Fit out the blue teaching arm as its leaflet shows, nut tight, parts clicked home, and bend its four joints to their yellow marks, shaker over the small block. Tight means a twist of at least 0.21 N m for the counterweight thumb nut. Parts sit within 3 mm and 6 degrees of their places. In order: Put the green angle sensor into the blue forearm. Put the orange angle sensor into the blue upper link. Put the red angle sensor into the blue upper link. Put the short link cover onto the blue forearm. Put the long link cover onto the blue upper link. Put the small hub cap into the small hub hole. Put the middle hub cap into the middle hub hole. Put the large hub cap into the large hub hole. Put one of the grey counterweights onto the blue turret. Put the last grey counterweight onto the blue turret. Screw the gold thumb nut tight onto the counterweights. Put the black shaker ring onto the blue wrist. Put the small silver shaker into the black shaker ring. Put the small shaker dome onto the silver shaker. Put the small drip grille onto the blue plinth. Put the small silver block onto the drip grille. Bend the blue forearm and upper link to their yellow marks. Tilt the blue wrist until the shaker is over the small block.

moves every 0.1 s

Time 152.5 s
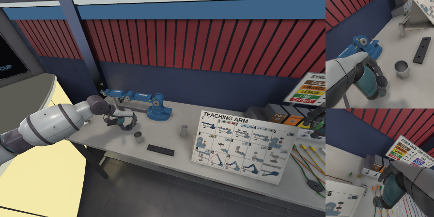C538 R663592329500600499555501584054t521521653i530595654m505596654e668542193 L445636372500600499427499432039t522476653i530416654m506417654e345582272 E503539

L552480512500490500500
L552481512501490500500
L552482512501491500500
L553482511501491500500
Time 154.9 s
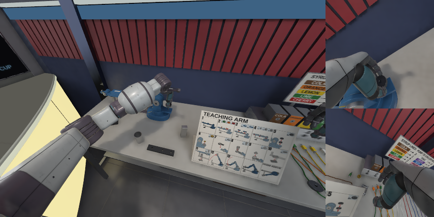C538 R663592329500600499555501584054t521521653i530595654m505596654e668542193 L510624419500600500474500403039t523476653i530415654m506417654e414591324 E503539

hold
hold
L499502500501500500500
L499504500502500500500
L499506500
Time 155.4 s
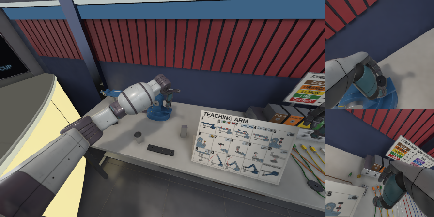C538 R663592329500600499555501584054t521521653i530595654m505596654e668542193 L510625419500600501474501403039t523476653i530415654m506417654e413592323 E503539

L500505500
L500506500
L500506500
L500506500
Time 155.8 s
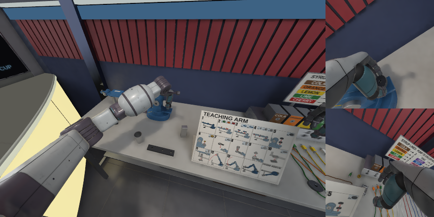C538 R663592329500600499555501584054t521521653i530595654m505596654e668542193 L510628419500600501474501403039t523476653i530415654m506417654e413593322 E503539

L500505500t500485498i500510498
L500506500
L500505500
L500505500
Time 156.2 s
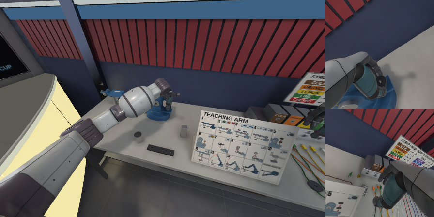C538 R663592329500600499555501584054t521521653i530595654m505596654e669542193 L510630419500600501474501403039t522476653i530416655m506417654e414594322 E503539

L500505500
L500506500
L500506500
L500506500
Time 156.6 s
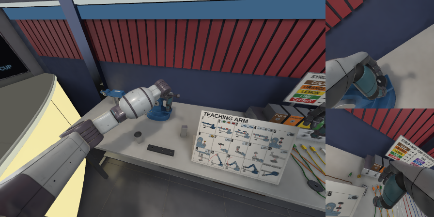C538 R663592329500600499555501584054t521521653i530595654m505596654e668542193 L510633419500600501474501403039t522476654i530416655m506417654e414595321 E503539

L500506500
L500506500
L500505500
L500503500
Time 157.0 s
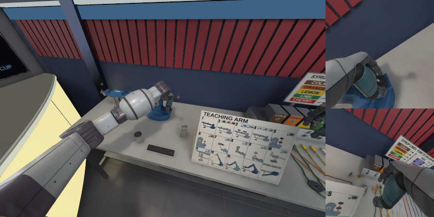C538 R663592329500600499555501584054t521521653i530595654m505596654e669542193 L510635419500600501474501403039t522476653i530416655m506417654e414596321 E503539

L499504500
L499505500
L500500500
hold
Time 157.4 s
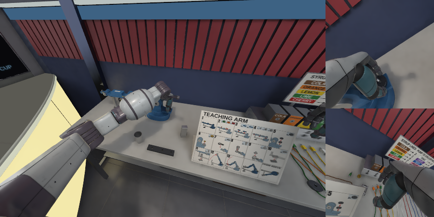C538 R663592329500600499555501584054t521521653i530595654m505596654e669542193 L510635419500600501474501403039t522476653i530415655m506417654e414596321 E503539

hold
hold
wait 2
R500501500500499500500t500499500 Lt500486497m500504499
R501503498500495500500t500497500i500503500m500503500 Lt500493499i500504499m500502499
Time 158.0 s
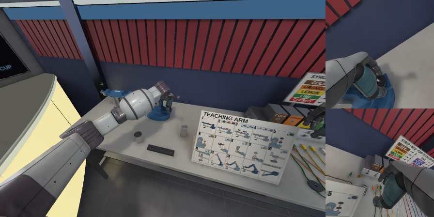C538 R663592329500600499554501584054t521521653i530595654m505596654e668542193 L510635419500600501474501403039t522476653i530415655m506417654e414596321 E503539

R503506495501489500500 Lt500500501i500499500m501500500
R504508493501485500500 Lt500501500m500499500
R505510491501483500500 Lm500499500
R505511491501482500500 L500500500t500500499i500499500m500499500
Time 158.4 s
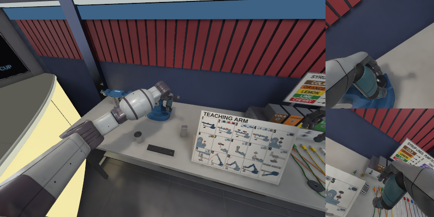C538 R665595327500600500537500593060t521518653i530598654m505598654e667541188 L510635419500600501474501403042t522478654i530414655m506416654e414596321 E503539

R505512491502481501500 L500497500t500501500i500499500m500498500
R505512491502480501500 L499486498t500505500i500494500m500494500
R505512490502480501500e497504489 L499472495t500507500i500490500m500489500
R505511490501481500500 L497460489500499500500t500505500m500490500
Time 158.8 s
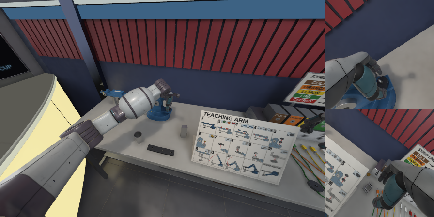C538 R667600323500600502510498599060t521518653i530598654m505598654e666542182 L509630418500600502474502403053t522482653i530408655m506409655e413595321 E503539

R505511491501481500500 L496454482500498500500t500501500
R505512491501481500500 L494452477t500498500
R505511491501480501500 L491452476499498500500m500499500e485483504
R505511491501480501500 L485455475499497500500i499500500e481482502
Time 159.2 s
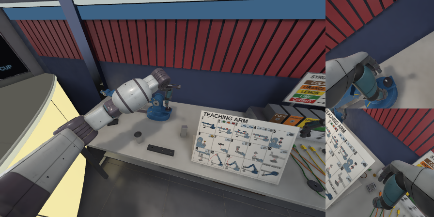C538 R669605320499600503482496598060t521518653i530598654m505598654e666543181 L507611410500600502477502403059t522482653i530403655m506403655e408589322 E503539

R505512491501481501500 L478458474499497500500
R505511492501481500500 L467467474498497500500
R505512491501480500500 L458478476498497500500
R504511491501480500500 L451490479498497500500
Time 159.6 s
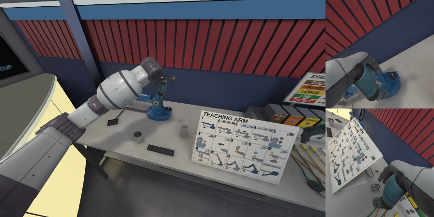C538 R670610316498600505456494589060t521518653i530598654m505598654e666544182 L495597400501600502481502402058t522482653i530403655m506403655e396585319 E503539

R504511492501481500500 L448497481499497501500e456497477
R505511492501481500500 L447502482e455497474
R505511492501480500500 L447502483499498500500e455497471
R505512491500480500500 L447504483498498500500e457498468
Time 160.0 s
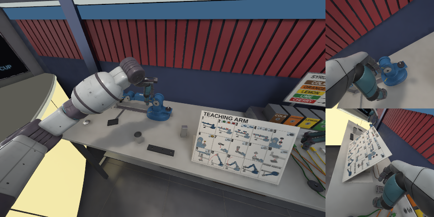C538 R672614312496600507433493574060t521518653i530598654m505598654e667546186 L474596392500600502484502401058t522482653i530403655m506403655e378584308 E503539

R505511492500481500500 L446502484499497500500e458495467
R505512491500481500500 L446503483499497500500e459494465
R506512491500481499500 L447504483499497500500e460492463
R505511492501480499500 L448503483499498500500
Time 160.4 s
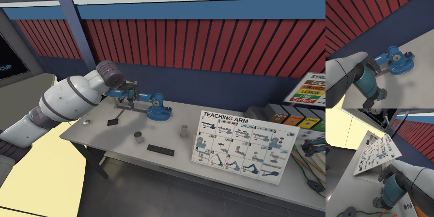C538 R674619308495600507415492552060t521518653i530598654m505598654e668546192 L452598385501600501488501401058t522482653i530403655m506403655e360582294 E503539

R505511492500480500500 L447503483499498500500
R505513491500481500500 L447504483499498500500
R505512492500481500500 L447502484499497500500
R505511492500480499500 L449502484
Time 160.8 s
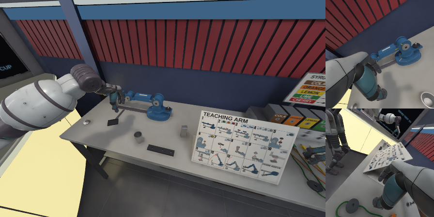C538 R676624305492599507404491526060t521518653i530598654m505598654e669545199 L430599378501600500491500400058t522482653i530403655m506403655e346577276 E503539

R505511492500480499500 L451502484500498500500e470475457
R505512491500481499500 L459503486500498500500
R505512491500481499500 L468502489
R506512492500480499500 L482501494499499500500
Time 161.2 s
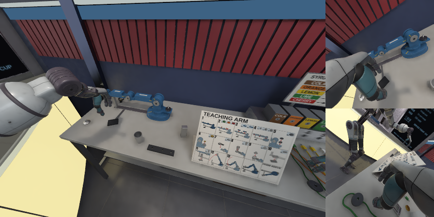C538 R679628301491599506400491499060t521518653i530598654m505598654e670545206 L413600372501600501494501400058t522482653i530403655m506403655e335568261 E503539

R505512493500480500500
R505513492500481500500
R505512492501481499500
R505511492501480499500
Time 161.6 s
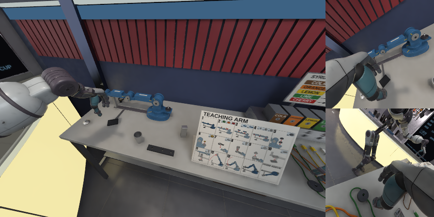C538 R680633298489599505405491471060t521518653i530598654m505598654e670545212 L411600372501600500494500400058t522482653i530403655m506403655e335567259 E503539

R505511491500480499500
R505511492500481499500
R505511492501481499500
R504512493501482499500
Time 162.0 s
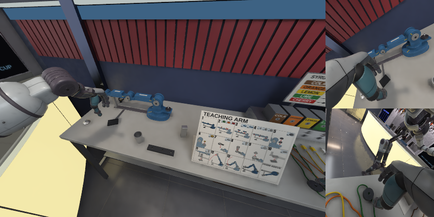C538 R683637294488599504417493445060t521518653i530598654m505598654e670545217 L411600372501600500494500400058t522482653i530403655m506403655e335567260 E503539

R503514493500483499500
R502515495500487499500
R501516496500491500500
R500511498
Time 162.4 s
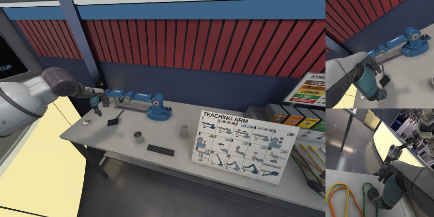C538 R684643292488599503429493430060t521518653i530598654m505598654e670546220 L411600372501600500494500400058t522482653i530403655m506403655e335567260 E503539

hold
R500500500500500499500
hold
hold
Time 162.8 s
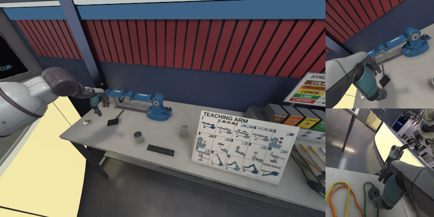C538 R683645292489599502429494429060t521518653i530598654m505598654e670546220 L411600372501600500494500400058t522482653i530403655m506403655e335567260 E503539

R499505500499500497500
R497510500498500494500
R496513500498500492500
R497513500498500493500
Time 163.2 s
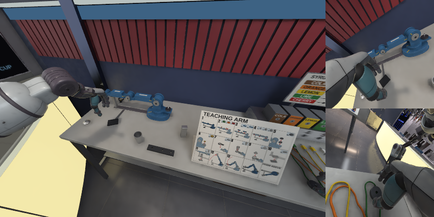C538 R683648292495600500429497429060t521518653i530598654m505598654e670546221 L411600372501600500494500400058t522482653i530403655m506403655e335567260 E503539

R498513500499500495500
R499512500
R500507500500500499500
hold
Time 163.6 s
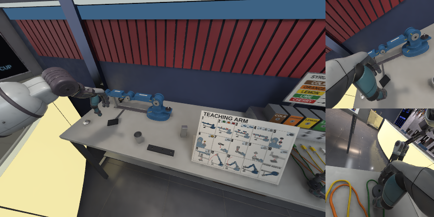C538 R683652291500600499429500429060t521518653i530598654m505598654e670547222 L411600372501600500494500400058t522482653i530403655m506403655e335567260 E503539

hold
Rt500502500i500499500m500499500
Rt500506500i500495500m500496500
hold
Rt500499500i500496500m500496500
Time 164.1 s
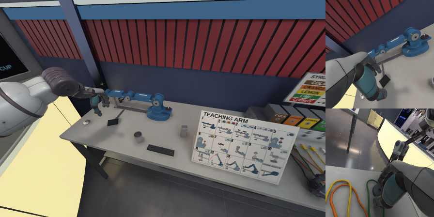C538 R683652292500600499429500429052t521522653i529594654m505595654e670547222 L411600372501600500494500400058t522482653i530403655m506403655e335567260 E503539

Ri500496500m500496500
Ri500496500m500496500
Rt500499500i500496500m500496500
Ri500496500m500496500
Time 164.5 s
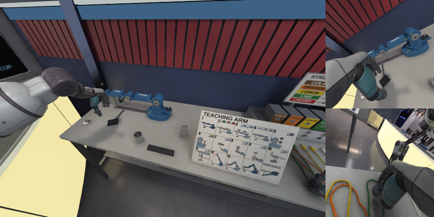C538 R683652292500600499429500429050t521519653i529589654m505590654e670547222 L411600372501600500494500400058t522482653i530403655m506403655e335567260 E503539

Ri500496500m500496500
Ri500497500m500496500
Ri500497500m500496500
Ri500496500m500496500
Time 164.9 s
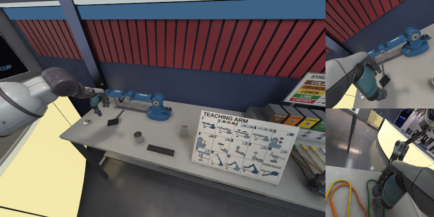C538 R683652291500600499429500429045t521519653i529585654m505585654e670547222 L411600372501600500494500400058t522482653i530403655m506403655e335567260 E503539

Ri500502500m500496500
Rm500496500
Rt500503500i501500500m500501500
Rt501509500i500495500m501500500
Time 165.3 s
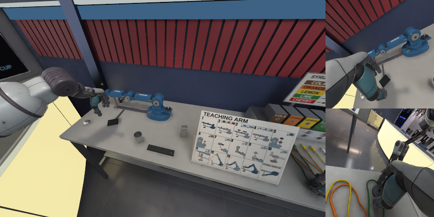C538 R683652292500600499429500429044t521520653i530586654m505583654e670547222 L411600372501600500494500400058t522482653i530403655m506403655e335567260 E503539

Rt501514499i500491499m501498499
Rt501515498i500491498m500496499
Rm500495499
Rt501515498i500490498m500493499
Rm500493498
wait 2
Rt500512498i499493498m500496498
Rt500504500i500498500m500499500
Rt500499500i500501500m500501500
hold
Rt500499500i500501500m500501500
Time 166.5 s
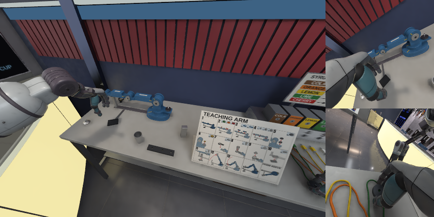C538 R683652291500600499429500429043t521521654i530585655m505584655e670547222 L411600372501600500494500400058t522482653i530403655m506403655e335567260 E503539

Ri500501500m500501500
Rt500497500i500503500m500503500
Rt500494500i500509500m500508500
Rt500492500i500514500m500512500
Rt500495500i500513500m500510500
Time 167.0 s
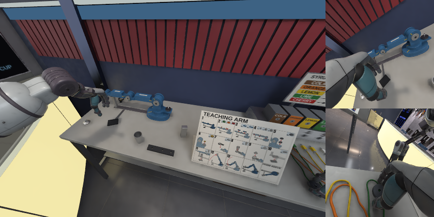C538 R683652292500600499429500429061t521514654i530596655m505595655e670547222 L411600372501600500494500400058t522482653i530403655m506403655e335567260 E503539

Rt500499500i499509500
Rt500502500i499501500
Rt500503500i500498500
Rt500503500i500499500
Rt500506500i500498500m501499500
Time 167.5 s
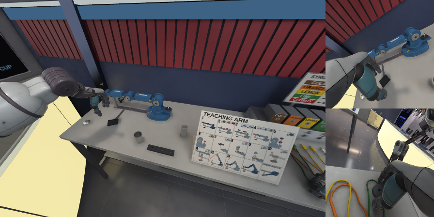C538 R683652292500600499429500429062t521516654i530599655m505598655e670547222 L411600372501600500494500400058t522482653i530403655m506403655e335567260 E503539

R500499500t501509499i500496499m501498499
Rt500501500i500499500m500501500
R500500500t500497500
R500500500
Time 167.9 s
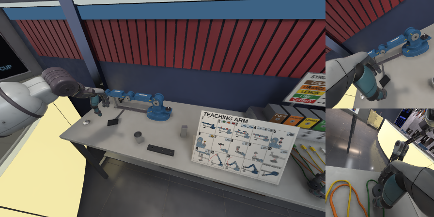C538 R683652292500600499429500429059t521519653i530598655m506598655e670547222 L411600372501600500494500400058t522482653i530403655m506403655e335567260 E503539

R500494500
R500486500
R500482500
R500484499
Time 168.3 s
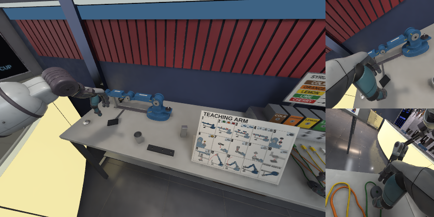C538 R683647291500600499429500429060t521518653i530598655m506598655e670546220 L411600372501600500494500400058t522482653i530403655m506403655e335567260 E503539

R500491500
hold
hold
hold
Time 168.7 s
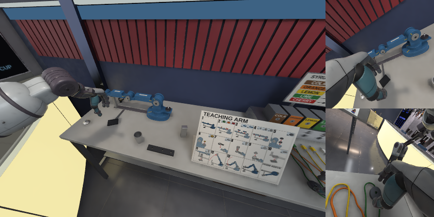C538 R683645291500600499429500429060t521518653i530598655m506599655e670546219 L411600372501600500494500400058t522482653i530403655m506403655e335567260 E503539

R499508499
R498516499
R499519499
R500515500
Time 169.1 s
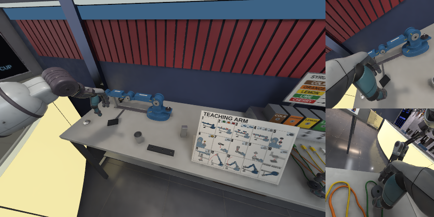C538 R682651291500600499429499429060t521518653i530598655m506599655e670547221 L411600372501600500494500400058t522482653i530403655m506403655e335567260 E503539

R500508500
hold
R500501499
Rt500502500i500498500m500498500
Rt500506500i500495500m500495500
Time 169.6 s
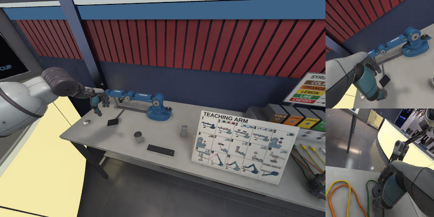C538 R682652291500600499429500429060t522518653i530598655m506598655e670547222 L411600372501600500494500400058t522482653i530403655m506403655e335567260 E503539

Ri500495500m500495500
Rt500501500i500494500m500495500
R500501500t500499500i500494500m500495500
Ri500494500m500495500
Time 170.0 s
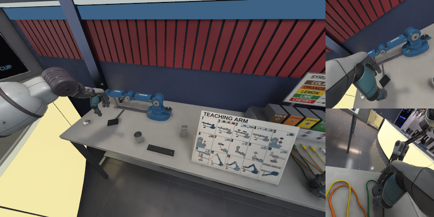C538 R682652291500600499429500429051t521520654i530592655m506591655e670547222 L411600372501600500494500400058t522482653i530403655m506403655e335567260 E503539

Ri500494500m500495500
Ri500494500m500495500
Ri500494500m500495500
Ri500493500m500495500
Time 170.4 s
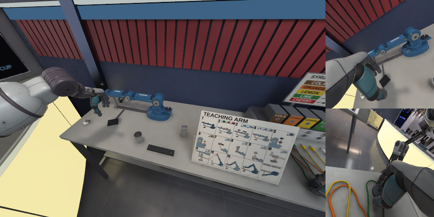C538 R682652291500600499429499429045t521520654i530585655m506585655e670547222 L411600372501600500494500400058t522482653i530403655m506403655e335567260 E503539

Ri500493500m500495500
Ri500498500m500495500
Rt500506500i500496499m500499500
Rt501513499i500494498m500499499
Rt501518497i500490497m500498498
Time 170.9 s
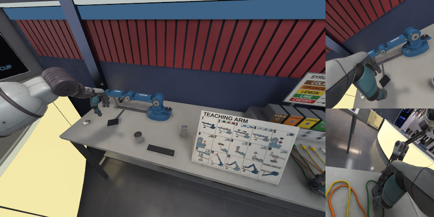C538 R682652291500600499429499429041t522520654i530581655m506582655e670547222 L411600372501600500494500400058t522482653i530403655m506403655e335567260 E503539

Rt501518497i500490497m500496498
Rt501518497i500488497m501494498
Rt501517497
hold
